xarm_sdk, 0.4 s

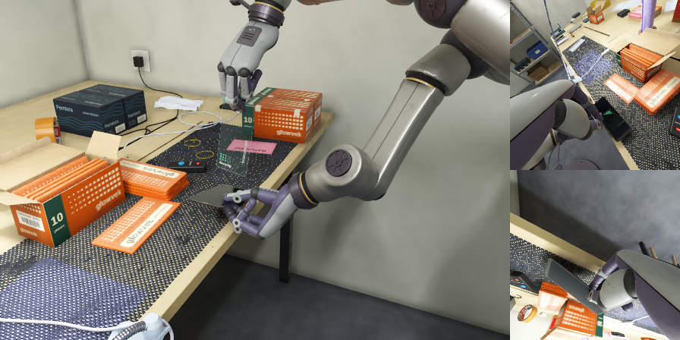R 642 247 50, 100 6 2, 0 19 -98, 0, tips 17 44 137, 23 57 138, 6 56 136, -11 28 71. L 666 170 223, 12 -18 -98, -5 -98 18, 0, tips 16 -46 136, 23 -57 137, 5 -56 137, -11 -28 71. Camera 255 823 469, 45 -77 -45, -87 -50 0
right.set_servo_cartesian([642.3, 247.4, 50.2, -89.1, 10.7, -86.5])
right.set_gripper_position(0)
right.move_thumb(17.2, 44.0, 136.6)
right.move_index(22.9, 57.3, 138.0)
right.move_middle(5.5, 55.8, 136.1)
right.move_ring(-11.0, 27.7, 70.7)
left.set_servo_cartesian([665.6, 170.2, 223.5, 169.7, -7.1, -1.4])
left.set_gripper_position(0)
left.move_thumb(16.4, -46.3, 135.9)
left.move_index(22.9, -57.0, 137.2)
left.move_middle(5.5, -56.2, 136.8)
left.move_ring(-11.0, -28.1, 70.6)

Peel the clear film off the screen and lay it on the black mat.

right.set_servo_cartesian([635.0, 216.6, 50.7, -91.9, 2.8, -83.6])
right.move_thumb(25.7, 82.0, 116.4)
right.move_index(20.9, 35.9, 127.7)
right.move_middle(5.5, 41.9, 127.2)
right.move_ring(-10.9, 27.7, 70.6)
left.set_servo_cartesian([691.7, 203.4, 225.4, 167.5, -8.8, -0.2])
left.move_thumb(17.9, -78.3, 118.9)
left.move_index(20.9, -34.0, 125.2)
left.move_middle(5.5, -43.2, 129.4)
left.move_ring(-10.9, -27.9, 70.9)
